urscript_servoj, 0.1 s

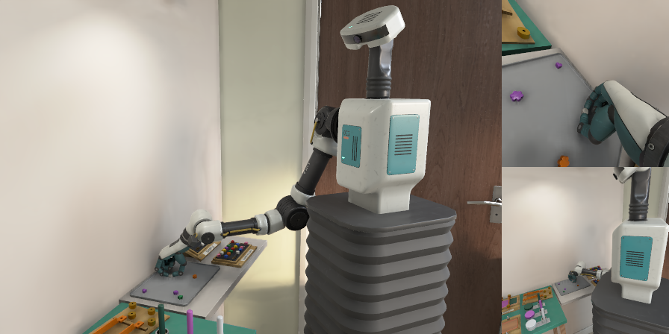R joints 12 14 76 0 -51 21, 515 -374 821, 4 -1 -100, 94 -34 4, 3, tips 17 33 106, 18 58 108, 7 43 72, -9 40 64, -21 39 57. Torso joints 453. Base. Camera 693 866 1445, -35 -92 -19, -93 36 0
servoj([0.2097, 0.2471, 1.3231, 0.0085, -0.8848, 0.3724])
rq_move(247)
set_thumb([0.017, 0.033, 0.106])
set_index([0.018, 0.058, 0.108])
set_middle([0.007, 0.043, 0.072])
set_ring([-0.009, 0.040, 0.064])
set_little([-0.021, 0.039, 0.057])
set_torso([0.453])
set_base([0.000, 0.000, 0.0000])

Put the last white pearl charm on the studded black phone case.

servoj([0.2070, 0.2506, 1.3425, 0.0120, -0.9012, 0.3725])
rq_move(255)
set_thumb([0.018, 0.035, 0.106])
set_index([0.019, 0.056, 0.107])
set_middle([0.007, 0.043, 0.070])
set_ring([-0.009, 0.040, 0.062])
